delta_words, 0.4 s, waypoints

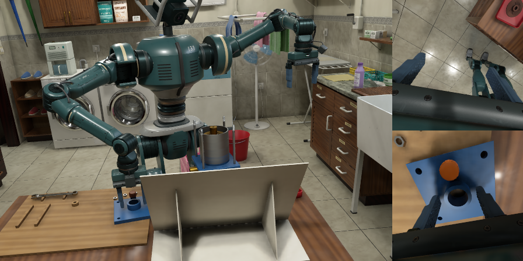R -249 600 1040, 1 100 0, 98 -1 22, 64. L 397 295 1357, 0 100 0, -91 0 -41, 110. Base. Camera 1463, -2 33 95, 100 6 0

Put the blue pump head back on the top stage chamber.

R down 8 tipaway 0 L right 0 B500500500
